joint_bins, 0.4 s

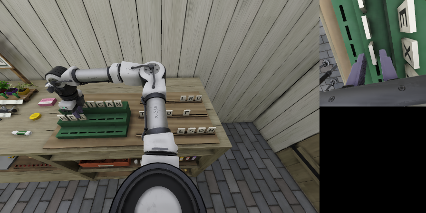R joints 4 104 -93 94 -76 75 -2, 631 412 139, 0 20 -98, 100 1 0, 26. Torso joints 626. Base. Camera 249 -2 597, 67 -2 -74, -3 -100 0

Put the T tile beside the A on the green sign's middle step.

173 136 145 161 139 134 120 60 128 128 128 128
